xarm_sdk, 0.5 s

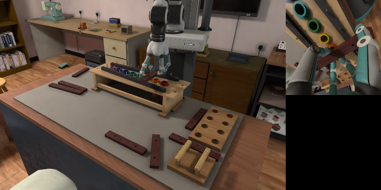R 480 40 177, 0 -1 -100, 24 97 -1, 30, tips 0 -24 146, 90 -29 145, 13 18 146, -13 18 146, -90 -29 145. Base. Camera 1354 310 571, -81 -32 -50, -36 93 0
arm.set_servo_cartesian([480.4, 40.4, 176.7, -179.6, 0.2, 166.2])
arm.set_gripper_position(160)
arm.move_thumb(0.0, -23.6, 146.3)
arm.move_index(89.6, -28.8, 145.1)
arm.move_middle(13.4, 18.3, 146.2)
arm.move_ring(-13.4, 18.1, 145.6)
arm.move_little(-89.8, -29.2, 145.0)
base.move(0.0, 0.0, 0.0)

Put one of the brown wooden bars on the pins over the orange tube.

arm.set_servo_cartesian([481.0, 39.8, 166.9, -179.6, 0.3, 166.1])
arm.set_gripper_position(80)
arm.move_thumb(0.0, -13.5, 141.6)
arm.move_index(90.0, -29.0, 144.6)
arm.move_middle(14.2, 10.6, 143.8)
arm.move_ring(-13.8, 10.5, 142.8)
arm.move_little(-89.4, -29.2, 145.2)
